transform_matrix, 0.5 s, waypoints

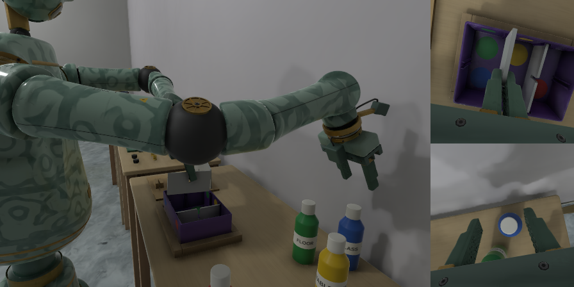R 712 -352 218, 50 0 -87, 1 -100 1, 56. L 431 -25 141, 26 1 -96, 0 -100 -1, 4. Base. Camera 213 -737 438, 37 89 -26, 93 -38 1
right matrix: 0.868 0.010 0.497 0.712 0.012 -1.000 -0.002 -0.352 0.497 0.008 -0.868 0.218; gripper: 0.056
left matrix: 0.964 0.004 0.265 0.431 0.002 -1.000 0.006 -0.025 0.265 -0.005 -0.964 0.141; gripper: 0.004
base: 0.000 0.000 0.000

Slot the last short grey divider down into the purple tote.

left matrix: 0.964 0.006 0.264 0.439 0.005 -1.000 0.007 -0.026 0.264 -0.005 -0.964 0.127; gripper: 0.000
